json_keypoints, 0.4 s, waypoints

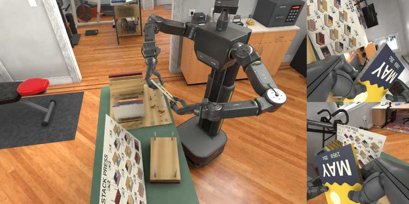R 589 91 339, -27 73 -63, 95 7 -32, 21, tips 13 22 104, 18 56 105, 3 56 105, -10 56 102, -23 58 92. L 574 187 298, 7 -97 23, -89 4 46, 3, tips 14 -30 105, 17 -46 107, 4 -45 105, -10 -43 101, -23 -40 92. Base. Camera 1044 705 922, -41 -61 -68, -82 57 -2
{"right": {"points": [621.6, 3.5, 414.2, 569.9, 89.4, 345.1, 608.8, 92.4, 332.0], "thumb": [12.9, 22.5, 104.5], "index": [17.5, 56.5, 105.4], "middle": [3.0, 55.9, 105.0], "ring": [-10.4, 56.2, 102.0], "little": [-22.9, 58.1, 92.1]}, "left": {"points": [565.5, 303.1, 270.9, 564.0, 187.0, 303.3, 584.3, 186.1, 292.8], "thumb": [13.9, -30.1, 104.6], "index": [17.3, -46.4, 106.5], "middle": [3.9, -44.9, 104.8], "ring": [-10.1, -42.5, 101.5], "little": [-22.6, -40.2, 91.7]}, "base": [0.0, 0.0, 0.000]}

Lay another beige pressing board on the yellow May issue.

{"right": {"points": [631.0, -43.4, 433.8, 579.2, 29.4, 351.2, 618.9, 35.3, 341.8], "thumb": [12.6, 22.0, 104.7], "index": [17.6, 56.0, 105.4], "middle": [3.1, 55.4, 105.5], "ring": [-10.3, 55.7, 101.2], "little": [-22.8, 58.2, 92.1]}, "left": {"points": [561.0, 328.4, 251.1, 571.8, 213.9, 286.8, 588.5, 213.8, 276.0], "thumb": [13.9, -60.1, 89.6], "index": [15.7, -24.8, 96.6], "middle": [4.2, -39.4, 102.0], "ring": [-9.6, -40.8, 100.2], "little": [-22.3, -39.5, 91.5]}}
